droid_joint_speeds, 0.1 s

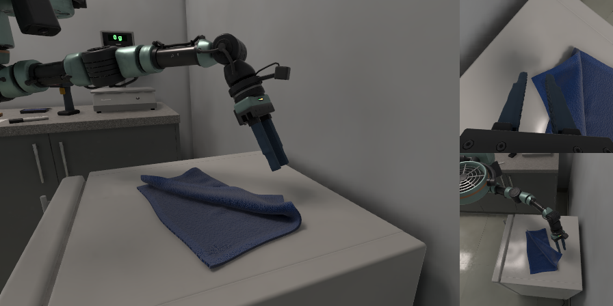R joints 19 98 101 24 -111 -65 -165, 638 -402 929, 27 -41 -87, -83 -56 1, 27. Torso joints 461. Camera 364 -844 1105, 34 89 -29, 93 -36 -1

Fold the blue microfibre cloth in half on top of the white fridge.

[-0.10, -0.20, 0.00, 0.24, 0.14, 0.28, -0.10, 0.66, 0.001]
